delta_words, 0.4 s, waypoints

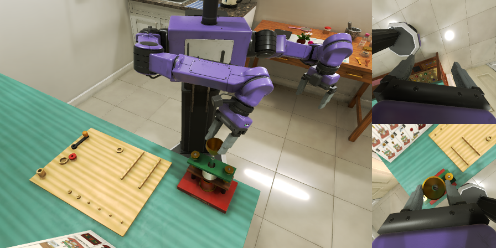R 103 491 429, -43 87 -26, -52 0 85, 55. L 510 502 685, 0 100 0, 50 0 -87, 94. Base. Camera 1553, 1 69 72, 100 -2 0

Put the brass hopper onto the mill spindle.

R left 1 down 41 close 10 L right 0 B500500500
